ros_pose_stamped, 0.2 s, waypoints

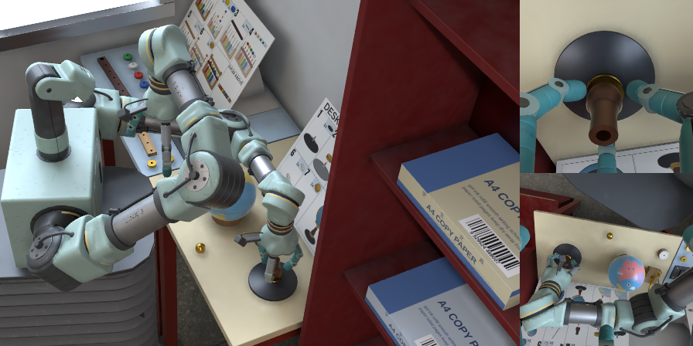R 251 6 427, 0 0 -100, 0 100 0, 142, tips 0 -82 147, 71 41 147, -71 41 147. L 501 -39 54, 0 0 -100, -59 81 0, 43, tips 0 30 146, 26 -15 146, -26 -14 146. Base. Camera 242 -1192 1533, 12 70 -70, 99 -11 7
right_pose: {position: {x: 0.2513, y: 0.0059, z: 0.4266}, orientation: {x: -0.002, y: -1.000, z: 0.000, w: 0.001}}
right_gripper: {position: 0.1421}
right_thumb: {thumb_x: 0.0000, thumb_y: -0.0818, thumb_z: 0.1467}
right_index: {index_x: 0.0707, index_y: 0.0408, index_z: 0.1467}
right_middle: {middle_x: -0.0707, middle_y: 0.0408, middle_z: 0.1467}
left_pose: {position: {x: 0.5009, y: -0.0392, z: 0.0537}, orientation: {x: 0.310, y: -0.951, z: -0.001, w: 0.002}}
left_gripper: {position: 0.0433}
left_thumb: {thumb_x: 0.0000, thumb_y: 0.0298, thumb_z: 0.1464}
left_index: {index_x: 0.0257, index_y: -0.0149, index_z: 0.1462}
left_middle: {middle_x: -0.0258, middle_y: -0.0142, middle_z: 0.1461}
base: {forward: 0.0000, left: 0.0000, turn_left: 0.000}

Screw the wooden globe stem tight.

left_pose: {position: {x: 0.5015, y: -0.0391, z: 0.0539}, orientation: {x: 0.318, y: -0.948, z: 0.000, w: 0.002}}
left_gripper: {position: 0.0416}
left_thumb: {thumb_x: 0.0000, thumb_y: 0.0274, thumb_z: 0.1464}
left_index: {index_x: 0.0242, index_y: -0.0139, index_z: 0.1461}
left_middle: {middle_x: -0.0239, middle_y: -0.0137, middle_z: 0.1460}
base: {forward: 0.0000, left: 0.0002, turn_left: 0.000}
